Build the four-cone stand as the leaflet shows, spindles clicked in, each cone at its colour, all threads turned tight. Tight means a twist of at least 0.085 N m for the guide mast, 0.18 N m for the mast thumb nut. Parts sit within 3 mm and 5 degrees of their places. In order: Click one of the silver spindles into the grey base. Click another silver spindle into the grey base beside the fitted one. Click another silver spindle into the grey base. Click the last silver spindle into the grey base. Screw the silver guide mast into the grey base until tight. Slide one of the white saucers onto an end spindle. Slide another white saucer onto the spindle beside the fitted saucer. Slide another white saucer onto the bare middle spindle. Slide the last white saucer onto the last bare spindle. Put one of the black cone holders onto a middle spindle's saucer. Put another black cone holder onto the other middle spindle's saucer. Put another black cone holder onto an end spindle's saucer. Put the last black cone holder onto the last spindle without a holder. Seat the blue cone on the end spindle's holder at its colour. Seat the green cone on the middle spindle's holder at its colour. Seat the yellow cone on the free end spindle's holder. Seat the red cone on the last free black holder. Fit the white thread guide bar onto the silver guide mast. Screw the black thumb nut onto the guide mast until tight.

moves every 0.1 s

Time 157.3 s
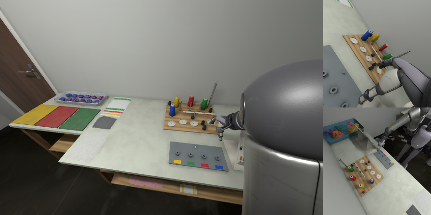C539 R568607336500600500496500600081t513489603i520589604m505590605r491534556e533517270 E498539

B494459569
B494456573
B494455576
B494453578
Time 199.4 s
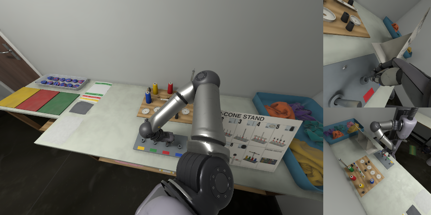C549 R508647315500600500598500518000t512537604i520545605m505543604r491535551e539558328 E455549

hold
hold
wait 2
R500499500
R500496500
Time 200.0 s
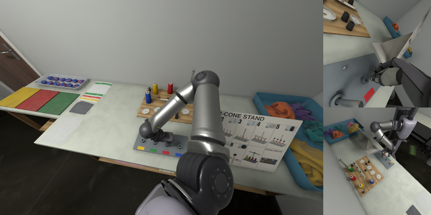C549 R508647315500600500598500518000t512537604i520545605m505543604r491535551e539558328 E455549

R501493500
R502493499
R502494499
hold
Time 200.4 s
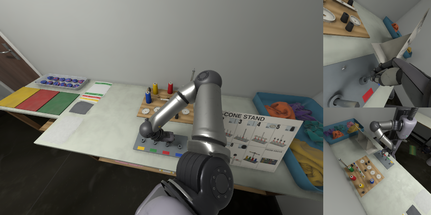C549 R508646315499600500598501518000t512537604i520545605m505544604r491535551e540557328 E455549

hold
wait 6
R501501499
R502504498
R502507498
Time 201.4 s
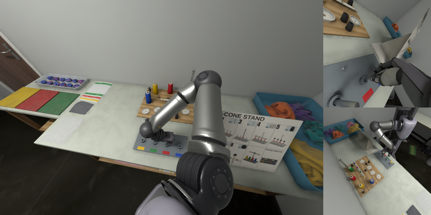C549 R509646315499600500598501518000t512537605i520544605m505543604r491535551e540557328 E455549

R501509499
R501508499
hold
hold
hold
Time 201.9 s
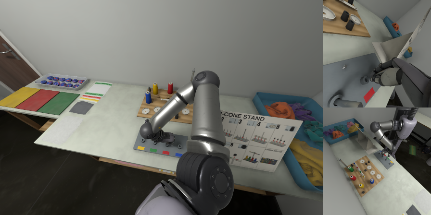C549 R509648315499600500598500518000t512536605i520544605m505543604r491535551e539558328 E455549

hold
R501499499
R501496499
R501493500
R500492500
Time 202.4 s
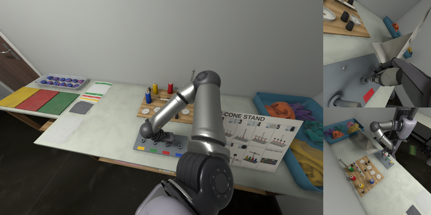C549 R509647315499600500598501518000t512536605i520545605m505543604r491535551e540557328 E455549

hold
hold
hold
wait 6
R501501499
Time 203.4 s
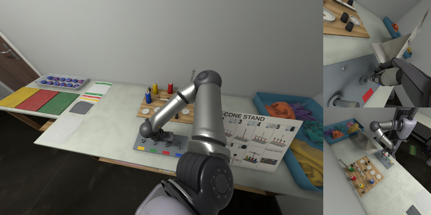C549 R509646315499600500598501518000t512537605i520545605m505544605r491535551e540557328 E455549

R501505499
R501507499
R501509499
R501508499
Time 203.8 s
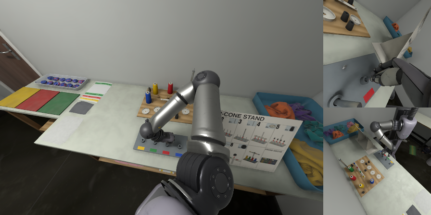C549 R509648315499600500598500518000t512536605i520544605m505543604r491535551e539558328 E455549

R501506499
hold
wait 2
R500500499
R499498499
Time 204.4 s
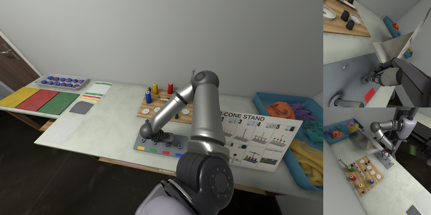C549 R509648315499600500598500517000t512536605i520544605m505543604r491535551e539558328 E455549

R498497499
R498497499
hold
R499499499
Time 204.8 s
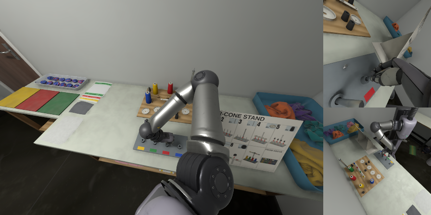C549 R508647315500600500598500518000t512537604i520546605m505544604r491535551e538557328 E455549

R499501499
R499503499
hold
R500502499
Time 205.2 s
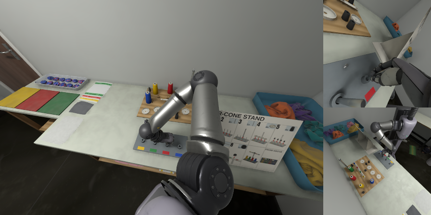C549 R508648315500600500598500518000t512537604i520546605m505544604r491535551e537558328 E455549

hold
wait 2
R500499499
R500497499m500499500
Rt501500499i499501500m500501500r500500501
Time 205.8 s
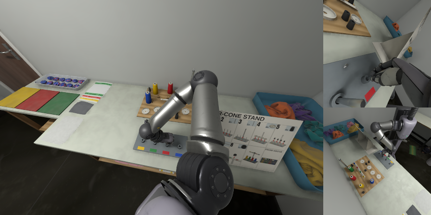C549 R508648315500600500598500518000t512537604i520545605m505544604r491535551e537558328 E455549

Rt501493500i500505500m501506501r500499503
Rt501488500i500508500m501509501r500499504
Rt500489500m501509501r500499504
Ri500506500m500509501
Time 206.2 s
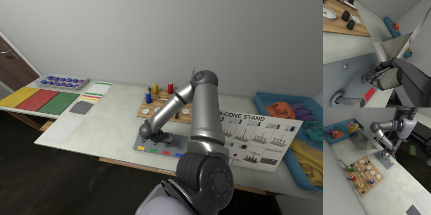C549 R508648314500600500598500518012t513528604i521553605m505551605r492534555e538558328 E455549

Ri499503500m500504500r500500501
Ri499501500m500501500
Ri500499500m500499500
R501499499
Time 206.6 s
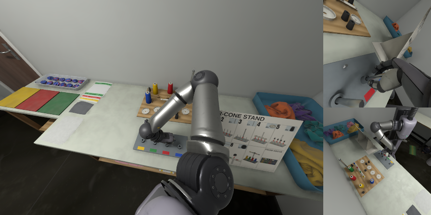C549 R508648314500600500598500518017t513525604i520555605m505555605r492534556e538558328 E455549

R503499500
hold
hold
hold
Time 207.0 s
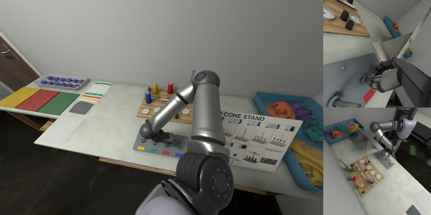C549 R509648315500600500598500518017t513525604i520554605m505554605r492534556e539558328 E455549

hold
hold
hold
hold
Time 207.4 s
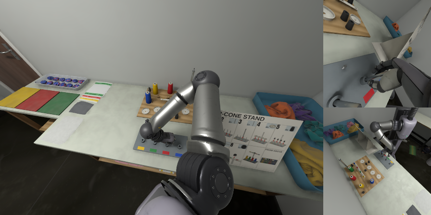C549 R509648315500600500598500518017t513525604i520554605m505554605r492534556e539558328 E455549

hold
hold
R499500499500500499500
hold
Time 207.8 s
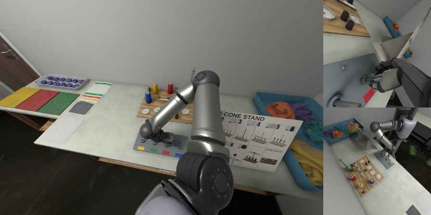C549 R509648315500600500598500518017t513525604i520554605m505554605r492534556e538558328 E455549

R498500498
Rt500495500i500505500m500505500
Rt500486500i500513500m500513500
Rt500480500i500520500m500519500
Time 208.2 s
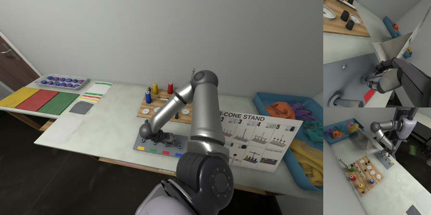C549 R508648314500600500598500518027t513520604i520559605m505560605r492534556e537558328 E455549

R500500499500500499500
R500500500501500498500t500491500
R501501500501500497500
R501501500501500496500
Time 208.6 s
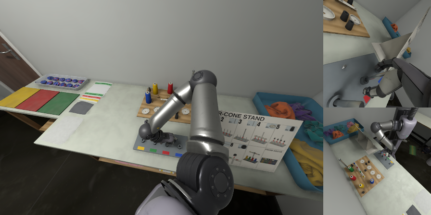C549 R509648314502600500598498518058t513504604i520575605m505574605r492534556e536557329 E455549

R502502500501500495500
R502502501501500494500
R503502501501500493500
R503502500501500492500
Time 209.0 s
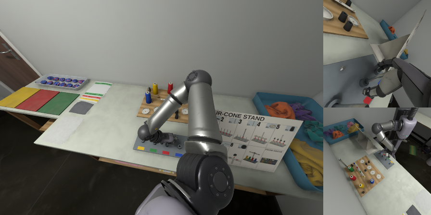C549 R510649315509600501598491517058t513504604i520575605m505574605r492534556e532558329 E455549

R504502500502500492500
R504503501502500492500
R503502501501500493500
R503502500501500494500
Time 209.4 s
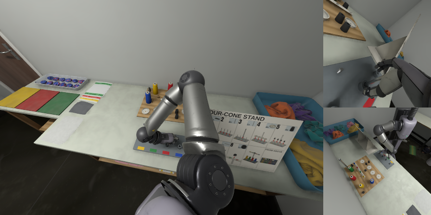C549 R512650315518598503597481517058t513504604i520575605m505574605r492534556e526559330 E455549

R502502500501500495500
R502502500501500496500
R501504500
R500506499
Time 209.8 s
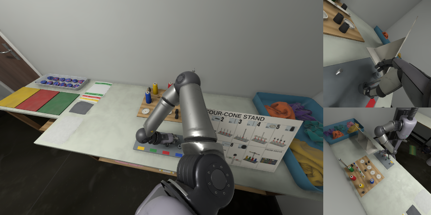C549 R512651316523597504596476517058t513504604i520575605m505574605r492534556e523560330 E455549

R500510499
R500513499e497511502
R500514499
R500516499
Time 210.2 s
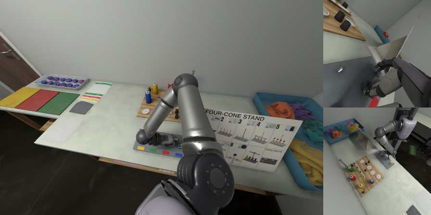C549 R513654316523597504596476517058t513504604i520575605m505574605r492534556e522562331 E455549

R500515500
R500513500
R500505500
R500496500t500505500i500495500m500496500
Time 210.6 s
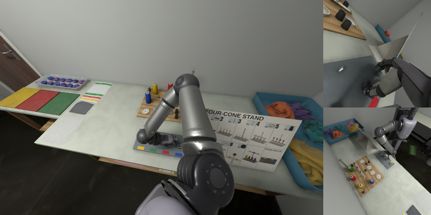C548 R512654316521598503596479517058t513504604i520575605m505574605r492534556e523562331 E455549

R501491500t500507500i500492500m500492500
R500488500501500498500t500506500i499497500m500498500r500500499
R499489499500500501500t500507500i499499500m500499499r500500498
R497492498500500505500t500510499i500496500m500496499r500500497
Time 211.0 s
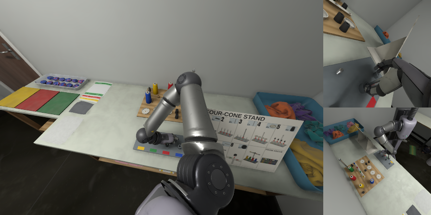C549 R512650316522598504596478517047t513511604i520570605m505570605r492534555e525560330 E455549

R496495497499500509500t500509499i500495500
R494495497498500510500t500504500i500494500m500494500r500500502
R494495497498500511500t500496501i500488500m500489501
R494495497498500511500i500488500m500489501
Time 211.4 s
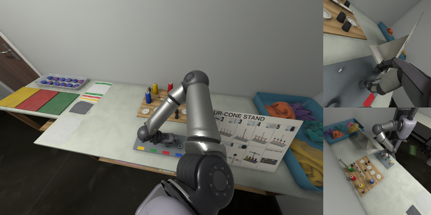C549 R510649315511599502598489517033t513516604i520561605m505562605r492534555e531558329 E455549

R495496498499500510500t500501500i500497500m500497500
R496497498499500507500t500510499i500501500m500501499r500500499
R498499498499500504500t500504500i500497500m500496500r501500500
Rt500505500m500496500r500500501
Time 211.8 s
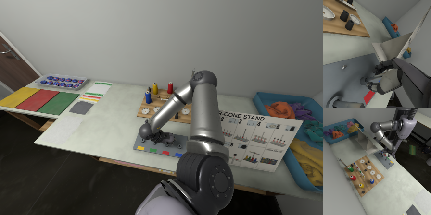C549 R509648315501600500598499517024t513520604i520556605m505557605r492534555e537558328 E455549

R499499499500500501500t500504500m500495500r500500501
Rt500505500m500498500
Rt500505500
R500500499t500502500i500499500m500499500r500500499
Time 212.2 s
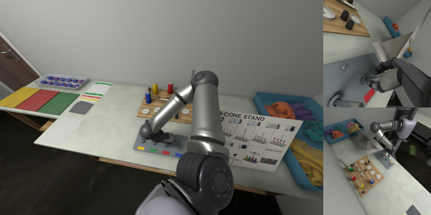C549 R509648314500600500598500517016t513524604i520552605m505552605r492534556e538558328 E455549

Rt500506498i500497499m500497499r500500498
Rt500501500i501500500m500501500r500500499
Ri500501500m500501500
Rt500501501i500497501m500497501r500500501
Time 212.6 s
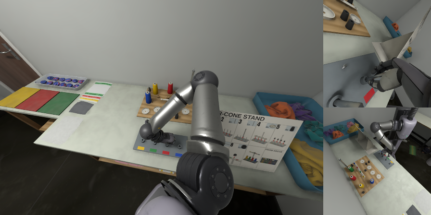C549 R509648314500600500598500517013t513527604i520552605m505552605r492534555e538558328 E455549

Rt500504500i500496500
Rt500505500i500495500m500495500
Rt500505500i500494500m500494500
Rt500499500i500495500m500494500
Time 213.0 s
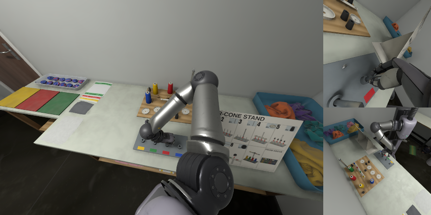C549 R509648314500600500598500517003t513530605i520545606m505545606r492534555e538558328 E455549

Rt500502499i499499499m500499499
Rt500505498i499499498m500500498r500500498
R500497499i499500499m500501499
R500495499t500506499i500499500m500499500r500500497
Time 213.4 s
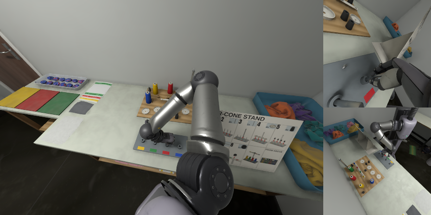C549 R509648314500600500598500517002t513530604i520545605m505545605r492534554e538558328 E455549

R500491499i500498500m500498500
R500488499r500501498
R500484499
R500483499
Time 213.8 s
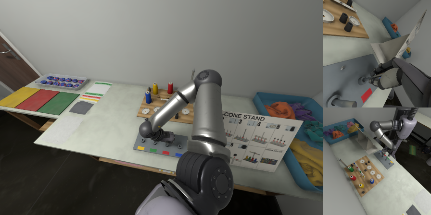C549 R509644314500600500598500517001t512530605i520544605m506543605r492535551e540556328 E455549

R500484499
R500486499t501506498
hold
hold
